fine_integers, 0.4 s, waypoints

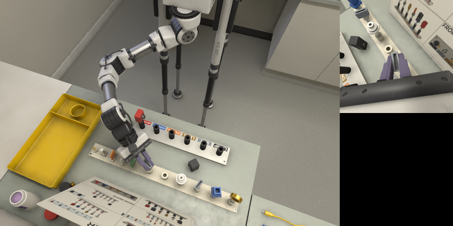R 834 70 94, 28 61 -74, 90 -43 0, 13. Base. Camera 1035 245 903, -47 -19 -86, -36 93 -1
83387,7041,9383,-22126,-14011,-8471,1344,0,0,0

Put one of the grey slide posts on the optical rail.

80662,7490,11907,-23703,-12107,-9063,0,-12,17,0
